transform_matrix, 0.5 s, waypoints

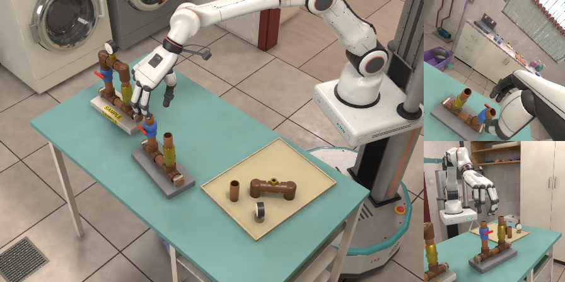R 831 -8 265, 6 -1 -100, 94 34 5, 57, tips 21 27 176, 34 105 178, 8 106 177, -14 59 87, -31 57 79. Base. Camera 1128 1226 1397, -26 -65 -71, -93 37 0
matrix: -0.336 0.940 0.059 0.831 0.941 0.337 -0.010 -0.008 -0.029 0.053 -0.998 0.265; gripper: 0.057; thumb: 0.021 0.027 0.176; index: 0.034 0.105 0.178; middle: 0.008 0.106 0.177; ring: -0.014 0.059 0.087; little: -0.031 0.057 0.079
base: 0.000 0.000 0.000

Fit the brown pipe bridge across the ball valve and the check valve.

matrix: -0.649 0.761 0.024 0.684 0.761 0.649 0.007 0.128 -0.010 0.022 -1.000 0.231; gripper: 0.063; thumb: 0.021 0.024 0.177; index: 0.034 0.109 0.179; middle: 0.008 0.109 0.178; ring: -0.014 0.056 0.093; little: -0.030 0.056 0.084
